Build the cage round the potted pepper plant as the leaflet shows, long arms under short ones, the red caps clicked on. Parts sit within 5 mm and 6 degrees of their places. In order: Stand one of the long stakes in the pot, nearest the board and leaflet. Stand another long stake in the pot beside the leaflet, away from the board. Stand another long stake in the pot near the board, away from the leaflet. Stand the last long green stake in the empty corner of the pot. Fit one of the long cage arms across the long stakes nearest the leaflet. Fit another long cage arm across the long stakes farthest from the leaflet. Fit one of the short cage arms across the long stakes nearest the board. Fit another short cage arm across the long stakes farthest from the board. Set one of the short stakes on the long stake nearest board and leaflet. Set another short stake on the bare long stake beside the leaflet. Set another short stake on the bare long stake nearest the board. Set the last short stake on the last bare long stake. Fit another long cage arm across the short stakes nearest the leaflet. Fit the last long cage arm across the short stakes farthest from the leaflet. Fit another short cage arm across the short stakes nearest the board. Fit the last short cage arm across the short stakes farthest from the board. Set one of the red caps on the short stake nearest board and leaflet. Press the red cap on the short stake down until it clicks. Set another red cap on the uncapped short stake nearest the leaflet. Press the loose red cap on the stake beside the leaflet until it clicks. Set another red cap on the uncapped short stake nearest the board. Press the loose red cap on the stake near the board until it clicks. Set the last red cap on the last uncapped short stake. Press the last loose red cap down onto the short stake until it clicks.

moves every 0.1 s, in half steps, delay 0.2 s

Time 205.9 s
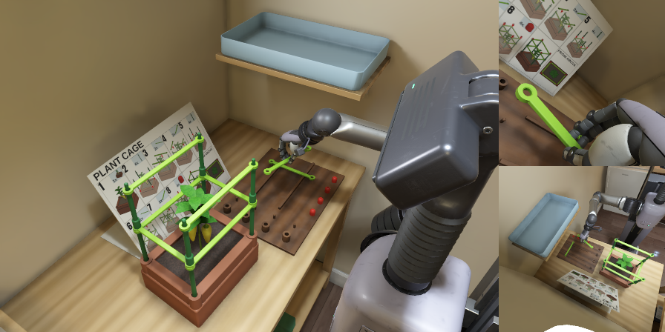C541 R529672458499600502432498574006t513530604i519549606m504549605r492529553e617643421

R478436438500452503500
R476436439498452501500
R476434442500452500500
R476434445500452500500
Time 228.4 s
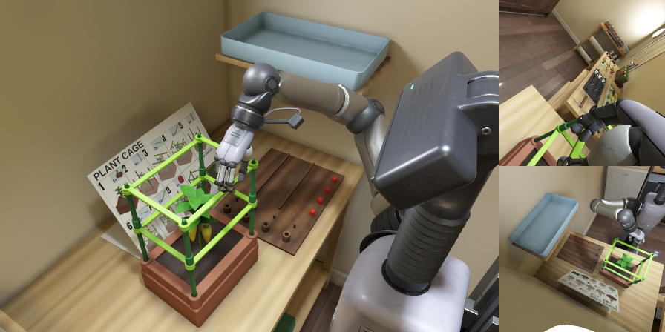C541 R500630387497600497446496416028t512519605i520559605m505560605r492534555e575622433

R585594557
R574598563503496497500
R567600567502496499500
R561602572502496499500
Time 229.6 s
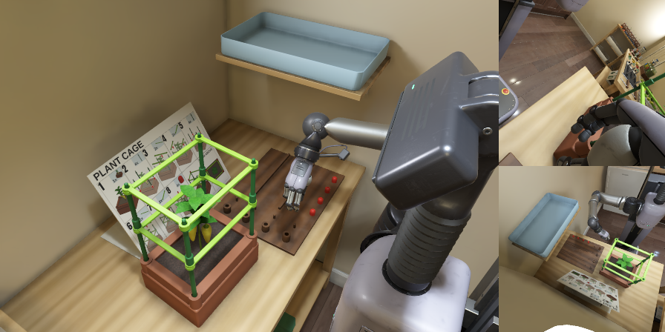C541 R534678421499600498451498413028t512519605i520559605m505560605r492534555e614638423

R560568606502498499500
R561562610503496497500
R561558610
R563558609
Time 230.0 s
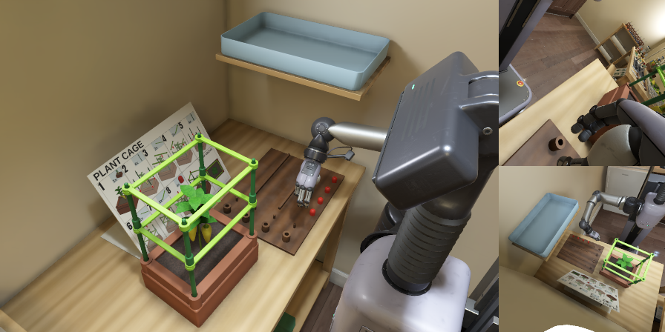C541 R544691438499600498452498412028t512519605i520559605m505560605r492534555e615639423

R560560603
R552564584
R539562558
R524544532
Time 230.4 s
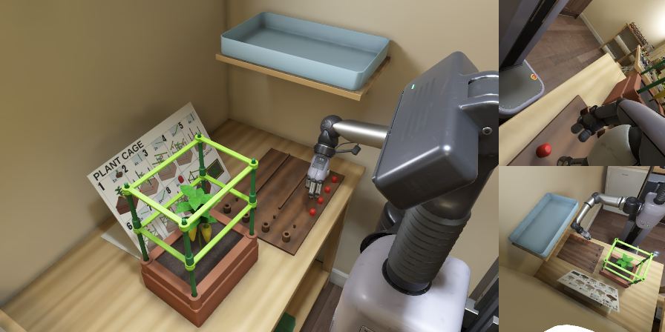C541 R556703458500600499453499412028t512519605i520559605m505560605r492534555e608639427

hold
hold
hold
hold
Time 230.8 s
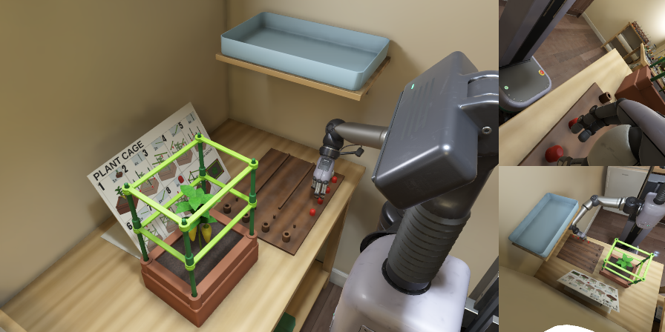C541 R561710464500600499454499411028t512519605i520559605m505560605r492534555e605640428

hold
hold
R497498500
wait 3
R497518497
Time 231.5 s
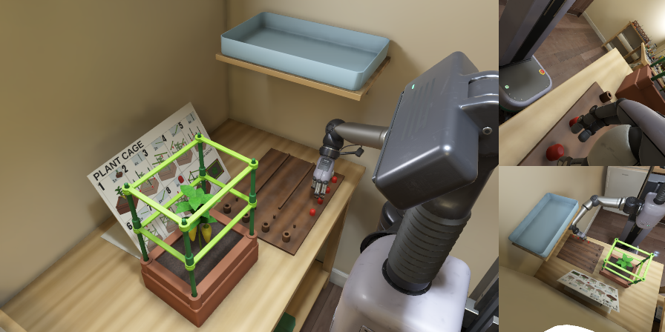C541 R560710464500600500453500411028t512519605i520559605m505560605r492534555e605640428

R497534497501498502500
R499544498
R499538498
R499528498500500500500
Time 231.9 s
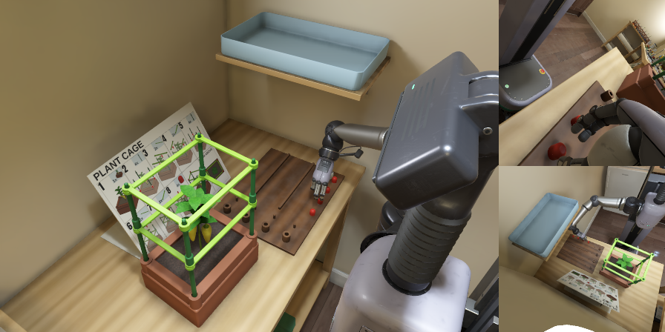C541 R560713464500600500454500411028t512519605i520559605m505560605r492534555e604640429

R499516498
R499508498
hold
hold
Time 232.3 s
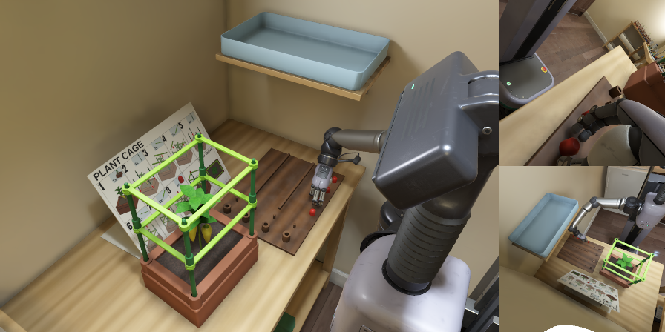C541 R560718464500600500454500411028t512519605i520559605m505560605r492534555e601642430

hold
Rt500505500i500497500m500496500
Rt500506500i500496500
Rm500496500
Rt500505500i500496500m500496500
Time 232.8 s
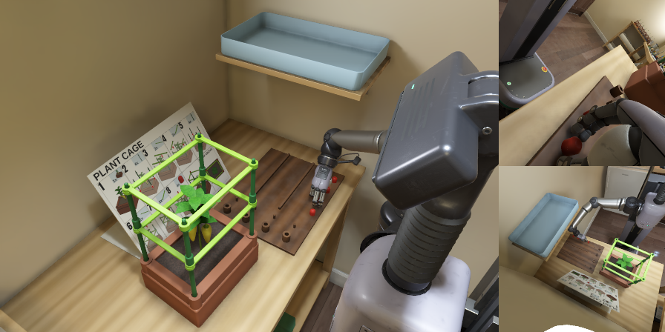C541 R560719464500600500454500411027t513519605i520559605m505559605r492534555e601642430

Rt500505500i500496500m500496500
Ri500496500m500496500
Rt500505500i500496500m500496500
Rt500500499i500501500m500495500
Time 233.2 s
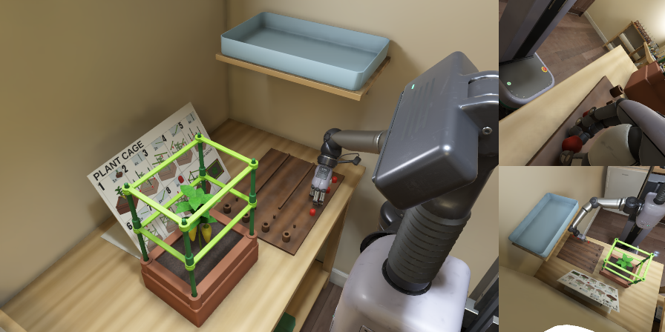C541 R560719464500600500454500411014t513527605i520553605m505553605r492534555e601642430

Rt500504499i500499500m500499500
Rt501508498i499497499m500498499r499500499
Rt501510497r500500497
Rt500507498
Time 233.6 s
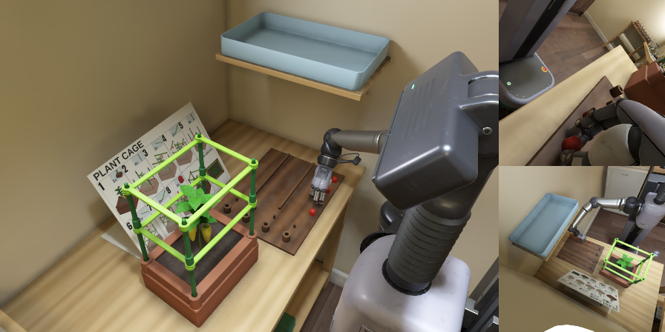C541 R560719464500600500454500411013t513527605i520553605m505551606r492534555e601642430

Rm500497498
Ri500496499r500500498
Rr500500498
hold
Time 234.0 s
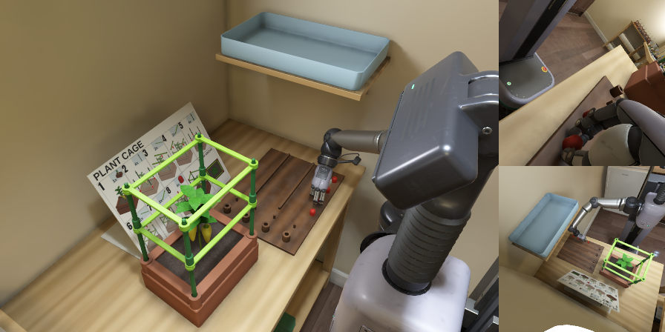C541 R560719464500600500454500411011t513528604i520553605m505552605r492534552e601642430

hold
R499476498i499496499m500497499r500501499
R497454497500502500500
R490438488500506500500
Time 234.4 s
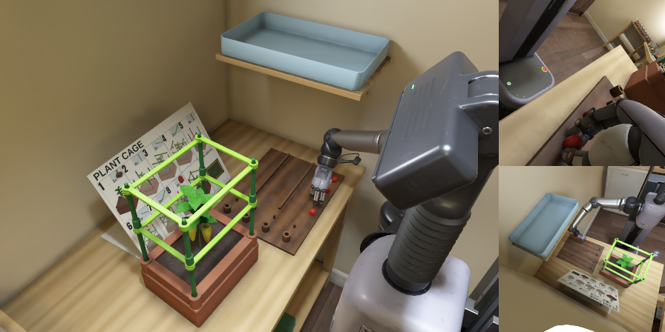C541 R560719464500600500454500411011t513528604i521553605m505552605r492534550e601642430

R479434474500512500500
R461438449500518500500t501507498r499501499
R444440427500524500500
R430442407500528500500
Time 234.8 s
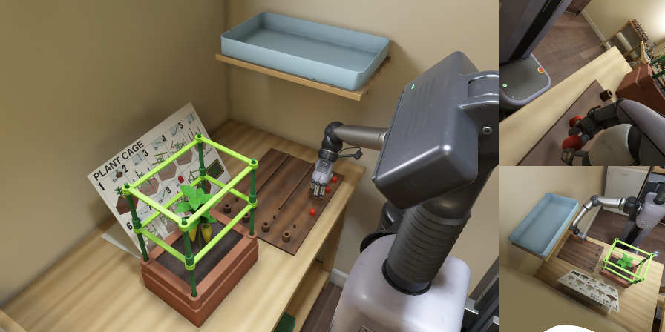C541 R558709462500600500451500413011t513528604i520553605m505552605r492535550e608640427

R421440399500530500500t501508498
R418434402498530501500i499495499m500496499r500500499
R419424406498530501500t501509498
R422412416498530501500
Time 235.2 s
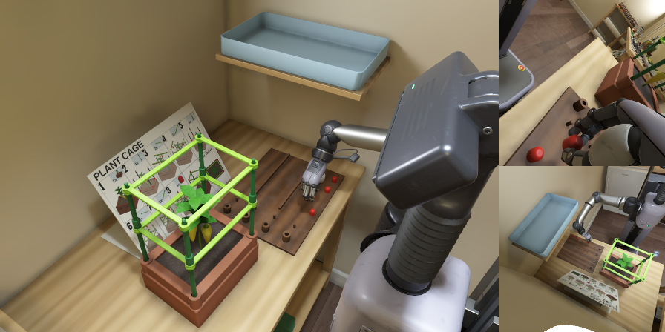C541 R546700447500600500438501422011t513528604i520553605m505552605r491536549e615640422

R427400426500530500500i499495498r500501499
R430390436500530500500
R433382446498530501500
R437376454498530501500
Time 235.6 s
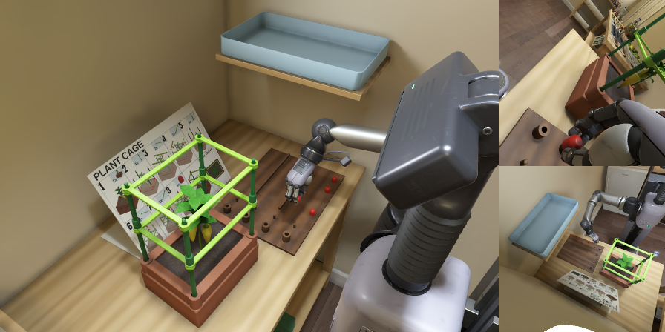C541 R533685434500600501425500434011t513528605i520552605m505551605r491536547e616639422

R442372460497530500500
R444370466499530498500
R445370470499530498500
R443370474500532500500
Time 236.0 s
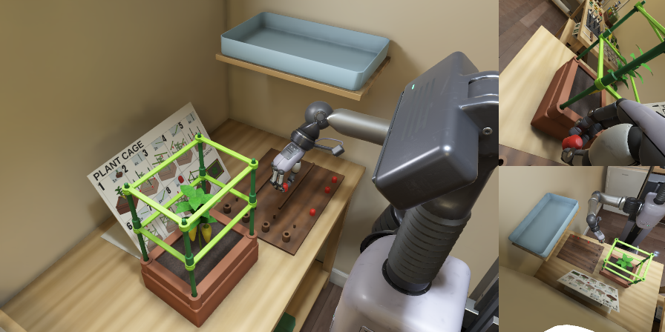C541 R523664427500600500415500448011t513528605i520552605m505551605r491537547e610637426

R438370478498532501500
R432372483498530501500
R427376490500530500500e404446521
R414386502500530500500
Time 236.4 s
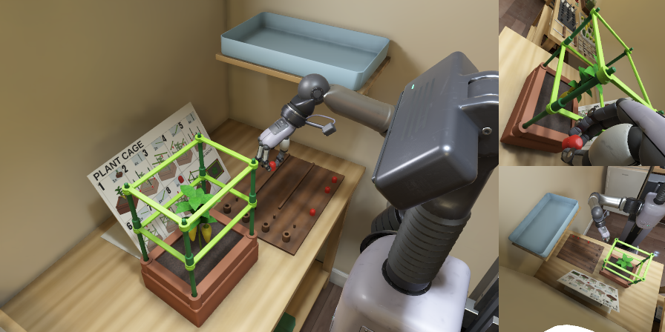C541 R513642423500600500407500464011t513528605i520552605m505551605r491537547e598630431

R402400512500530500500
R387428529501530502500
R378454540501530502500
R375480542501526502500e393466486
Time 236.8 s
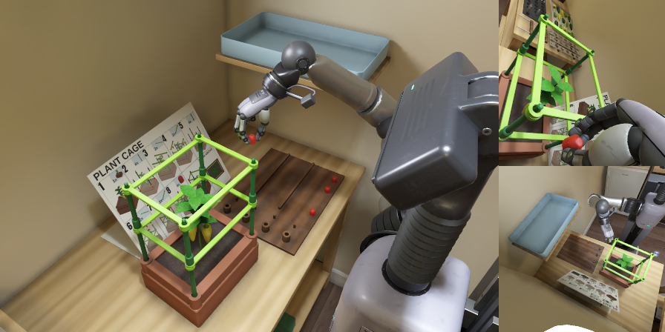C541 R499623424500600499402500481011t513528605i520552605m505551605r491537547e580619432

R379496539501518502500
R402514522501510502500
R429524511
R463522502
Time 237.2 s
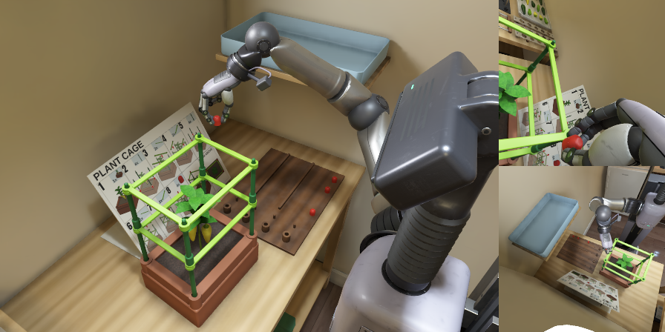C541 R478619431500600499400500494011t513528605i520552605m505551605r491537547e563614430

hold
hold
hold
hold
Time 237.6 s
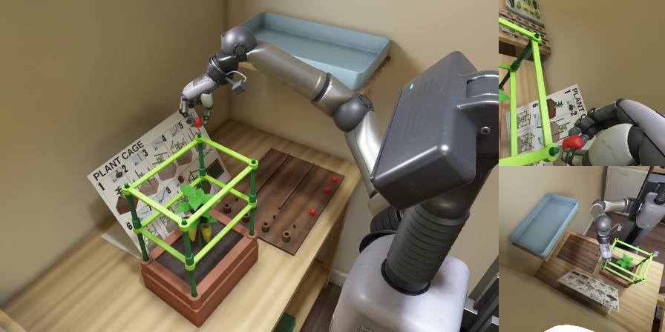C541 R472623432500600500400500495011t513528605i520552605m505551605r491537547e559614429

hold
hold
R502498496
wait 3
R502512499
R503524497
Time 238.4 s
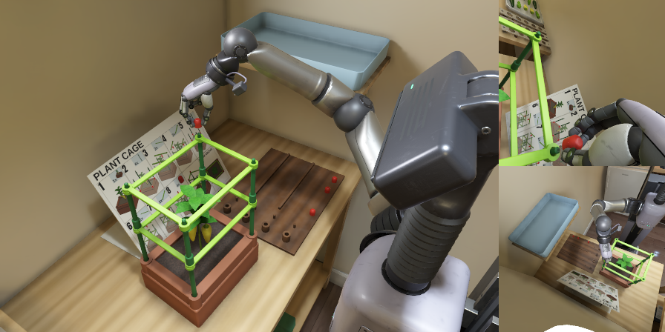C541 R472623432499600500400499495011t513528605i520552605m505551605r491537547e560615429

R503528497
R502520499
R500512497
R500510497
